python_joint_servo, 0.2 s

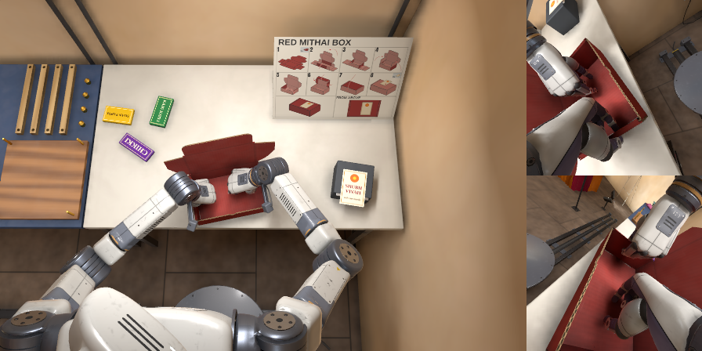R joints 32 30 -52 75 75 -62 -71, 495 -127 819, 5 -5 -100, -3 100 -5, 15, tips 15 26 124, 14 69 126, 6 43 74, -10 40 66, -22 39 59. L joints 26 9 -51 88 24 -85 -28, 450 19 852, 0 46 -89, -26 86 44, 0, tips 15 -34 123, 17 -55 122, 7 -45 64, -10 -43 57, -22 -41 52. Torso joints 846. Base. Camera 131 -194 2188, 29 0 -96, 0 -100 0
right.servo_j([0.555, 0.521, -0.912, 1.316, 1.315, -1.075, -1.235])
right.gripper.move(0.015)
right.move_thumb(0.015, 0.026, 0.124)
right.move_index(0.014, 0.069, 0.126)
right.move_middle(0.006, 0.043, 0.074)
right.move_ring(-0.010, 0.040, 0.066)
right.move_little(-0.022, 0.039, 0.059)
left.servo_j([0.446, 0.155, -0.883, 1.538, 0.420, -1.489, -0.482])
left.gripper.move(0.000)
left.move_thumb(0.015, -0.034, 0.123)
left.move_index(0.017, -0.055, 0.122)
left.move_middle(0.007, -0.045, 0.064)
left.move_ring(-0.010, -0.043, 0.057)
left.move_little(-0.022, -0.041, 0.052)
torso.move(0.846)
base.move(0.000, 0.000, 0.000)

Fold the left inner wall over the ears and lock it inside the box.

right.servo_j([0.555, 0.510, -0.924, 1.288, 1.297, -1.070, -1.238])
right.gripper.move(0.018)
right.move_thumb(0.014, 0.027, 0.124)
right.move_index(0.014, 0.075, 0.127)
right.move_middle(0.006, 0.044, 0.074)
right.move_little(-0.021, 0.039, 0.059)
left.servo_j([0.399, 0.202, -0.841, 1.603, 0.455, -1.396, -0.498])
left.move_thumb(0.020, -0.053, 0.116)
left.move_index(0.020, -0.041, 0.116)
left.move_little(-0.022, -0.042, 0.051)
